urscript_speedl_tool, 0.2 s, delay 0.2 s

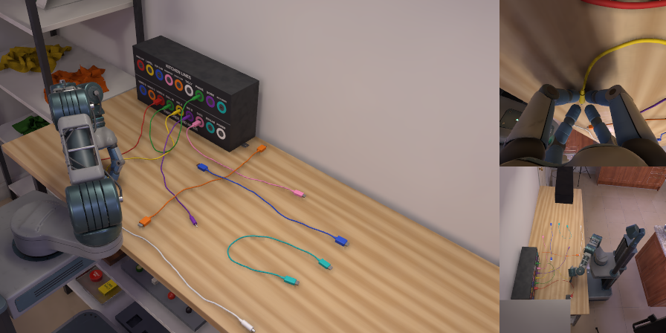R -388 1001 1196, 23 88 -42, 92 -34 -20, 20, tips 0 -21 156, 18 0 156, 0 18 156, -18 0 157. Base. Camera 1026, 3 62 79, 100 -5 0

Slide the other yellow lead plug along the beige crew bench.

speedl(in_tool([0.001, 0.003, -0.006, 0.00, 0.00, 0.00]), a=5)
rq_move(206)
set_thumb([0.000, 0.007, 0.000])
set_index([-0.013, 0.000, -0.003])
set_middle([0.000, -0.009, -0.001])
set_ring([0.008, 0.000, -0.003])
set_base([0.000, 0.000, 0.00])
